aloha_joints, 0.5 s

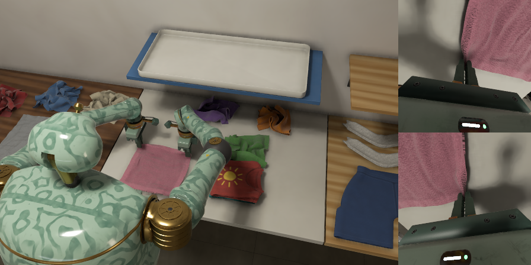R joints 86 14 -102 58 -116 87 -72, 576 -121 25, -5 0 -100, 100 0 -5, 4. L joints 79 11 -86 54 106 -97 -16, 579 98 24, -4 -1 -100, -100 -2 4, 4. Torso joints 317. Base. Camera -322 -451 1217, 64 20 -74, 25 -97 -4
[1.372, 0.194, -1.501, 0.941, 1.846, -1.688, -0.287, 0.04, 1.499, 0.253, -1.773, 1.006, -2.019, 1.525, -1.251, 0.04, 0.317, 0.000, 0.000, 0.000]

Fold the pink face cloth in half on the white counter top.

[1.450, 0.367, -1.562, 1.363, 1.817, -1.691, -0.023, 0.00, 1.577, 0.423, -1.764, 1.402, -2.106, 1.511, -1.001, 0.01, 0.317, 0.000, 0.000, 0.000]
